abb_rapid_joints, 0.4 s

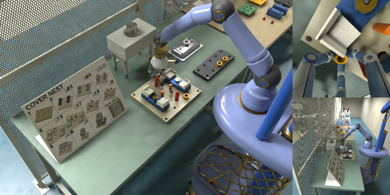R joints -11 42 9 95 -9 44 -76, 537 146 39, 0 0 -100, -17 98 0, 22, tips 0 -18 146, 16 9 146, -18 10 146. Torso joints 573. Base. Camera -167 977 1146, 45 -47 -76, -72 -70 0
MoveAbsJ [-10.5,42.0,9.1,95.1,-9.2,43.7,-76.1], vmax, fine, tool0;
g_MoveTo 22.4;
Set_thumb [0.0,-18.4,146.1];
Set_index [16.0,9.1,145.9];
Set_middle [-18.2,10.1,145.9];
Set_torso [573.4];
Set_base [0.0,0.0,0.0];

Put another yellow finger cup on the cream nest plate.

MoveAbsJ [-10.6,42.5,9.1,95.1,-9.3,43.2,-76.0], vmax, fine, tool0;
g_MoveTo 24.6;
Set_thumb [0.0,-20.5,146.1];
Set_index [17.3,10.2,146.0];
Set_middle [-18.9,10.2,145.8];
